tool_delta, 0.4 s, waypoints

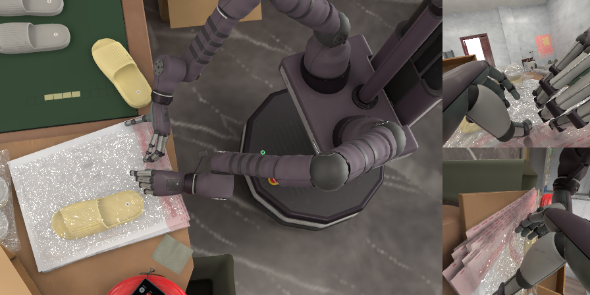R -52 1753 616, -67 64 -38, 55 9 -83, 112, tips 15 -21 139, 21 105 141, 4 106 141, -13 106 136, -28 108 120. L -42 1745 514, -67 67 32, 74 63 25, 23, tips 16 -14 140, 15 -71 140, 7 -35 80, -9 -32 70, -22 -32 62. Camera 2547, 11 94 32, 99 -11 0

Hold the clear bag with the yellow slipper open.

R503500502501501499501t500500500i504502499m500500500r500500500l500500500 L496495504500500500504t497504500i499501500m500500500r500500500l500500500
